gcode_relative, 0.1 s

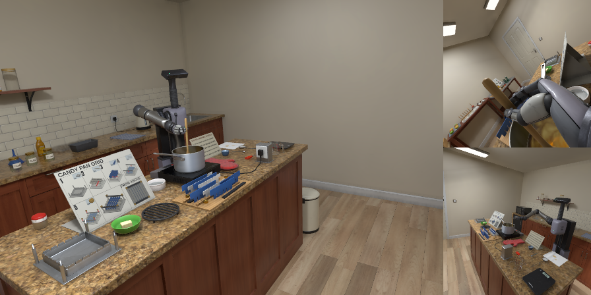R 679 -258 297, 86 50 -5, 50 -86 -3, 10, tips 12 24 105, 18 46 105, 5 46 105, -9 37 46. Base. Camera 2352 -1130 657, -80 54 -26, 58 81 -8

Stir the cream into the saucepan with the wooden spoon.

G91 G1 X20.7 Y8.4 Z-0.2 A0.0 B0.0 C0.0 S0.0
